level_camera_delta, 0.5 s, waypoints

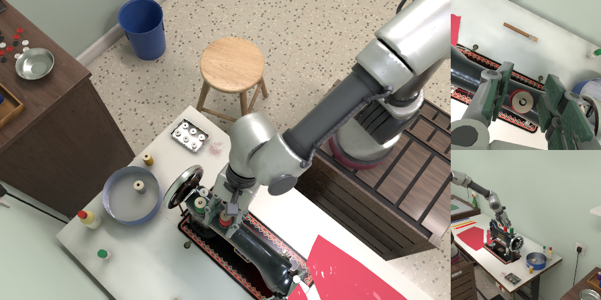R -3 856 175, -25 88 -41, -85 0 52, 44. Camera 1138, 0 93 37, 100 0 0

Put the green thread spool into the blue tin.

R481449528499500501512
